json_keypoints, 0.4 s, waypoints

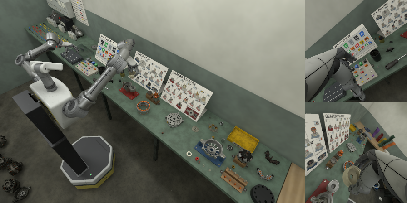R 645 -148 298, -13 0 -99, -1 -100 0, 62, tips 12 10 134, 26 87 135, 7 88 135, -11 47 60. L 432 458 305, 0 0 -100, -100 0 0, 104, tips 9 10 133, 25 -112 135, 6 -113 135, -11 -113 131. Base. Camera -110 -1040 1254, 49 43 -76, 67 -74 2
{"right": {"points": [660.0, -148.4, 417.2, 645.2, -107.3, 298.2, 644.3, -189.1, 298.1], "thumb": [11.9, 9.6, 133.7], "index": [25.8, 86.8, 135.0], "middle": [7.1, 88.4, 135.1], "ring": [-11.0, 46.8, 60.1]}, "left": {"points": [431.2, 458.2, 424.8, 369.8, 458.0, 304.6, 493.5, 458.1, 305.0], "thumb": [8.8, 9.9, 133.1], "index": [24.9, -112.5, 134.8], "middle": [6.5, -112.6, 135.3], "ring": [-11.4, -113.3, 131.3]}, "base": [0.0, 0.0, 0.000]}

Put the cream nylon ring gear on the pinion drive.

{"right": {"points": [660.0, -148.7, 417.2, 645.1, -114.8, 298.3, 644.4, -182.0, 298.2], "thumb": [11.9, 18.6, 133.8], "index": [24.8, 82.4, 135.4], "middle": [7.0, 84.6, 134.9], "ring": [-10.9, 46.1, 60.4]}, "left": {"points": [431.3, 457.9, 424.9, 369.8, 457.7, 304.7, 493.5, 457.8, 305.1]}, "base": [0.0, 61.6, -0.001]}
